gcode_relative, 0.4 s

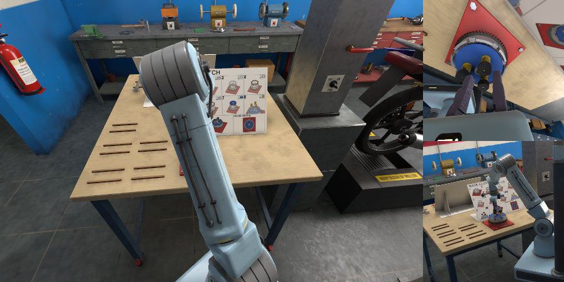R 498 -236 124, 0 -1 -100, 28 -96 1, 35. Head -40 42. Camera 4 131 611, 57 -48 -67, -64 -76 0

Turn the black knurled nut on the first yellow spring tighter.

G91 G1 X12.5 Y8.1 Z-16.2 A-0.3 B0.0 C45.6 S15.3
